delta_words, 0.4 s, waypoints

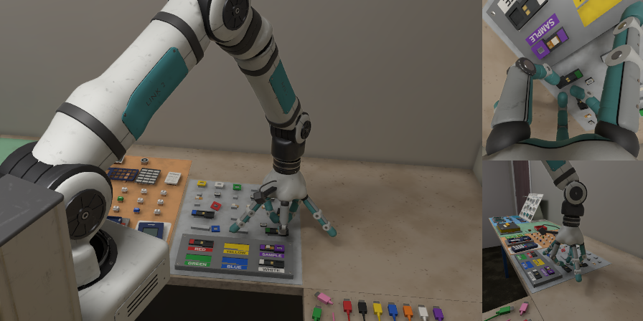R 127 792 992, 0 99 -10, 3 10 99, 25, tips 0 -21 132, 107 -35 134, 12 17 133, -12 17 133, -113 -37 129. Base. Camera 822, 2 53 85, 100 -4 0

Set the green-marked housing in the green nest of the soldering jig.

R left 9 down 12 away 9 tipaway 3 close 1t500500500i502499498m500500500r500501500l501500500 B500500500
